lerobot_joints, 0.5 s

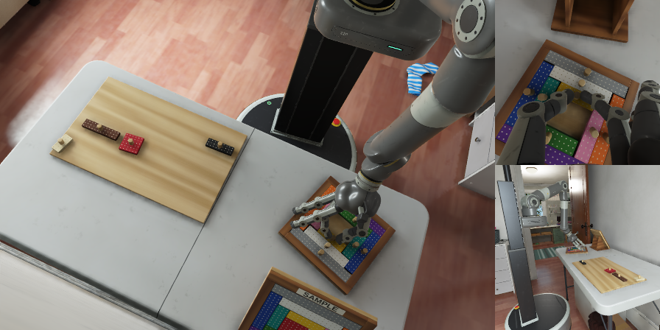R joints -20 60 2 125 41 -45 99, 540 112 46, 54 -9 -84, -9 -100 5, 9, tips 0 -18 176, 30 115 165, 0 15 178, -30 116 165. Torso joints 868. Camera 880 -147 1015, -43 -2 -90, -26 96 10
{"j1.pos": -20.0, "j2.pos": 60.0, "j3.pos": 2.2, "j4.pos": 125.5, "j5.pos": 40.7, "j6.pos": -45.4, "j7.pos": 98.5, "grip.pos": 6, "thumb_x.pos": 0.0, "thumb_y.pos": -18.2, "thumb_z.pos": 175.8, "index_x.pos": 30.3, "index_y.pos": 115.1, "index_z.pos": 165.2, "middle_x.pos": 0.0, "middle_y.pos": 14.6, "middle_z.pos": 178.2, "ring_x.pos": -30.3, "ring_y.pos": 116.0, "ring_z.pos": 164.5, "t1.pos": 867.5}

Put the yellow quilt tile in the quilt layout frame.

{"j1.pos": -20.0, "j2.pos": 59.8, "j3.pos": 2.2, "j4.pos": 125.6, "j5.pos": 40.8, "j6.pos": -45.3, "j7.pos": 98.4, "grip.pos": 14, "thumb_x.pos": 0.0, "thumb_y.pos": -24.8, "thumb_z.pos": 175.8, "index_x.pos": 30.3, "index_y.pos": 116.1, "index_z.pos": 164.7, "middle_x.pos": 0.0, "middle_y.pos": 21.6, "middle_z.pos": 178.4, "ring_x.pos": -30.3, "ring_y.pos": 116.8, "ring_z.pos": 164.1, "t1.pos": 867.6}
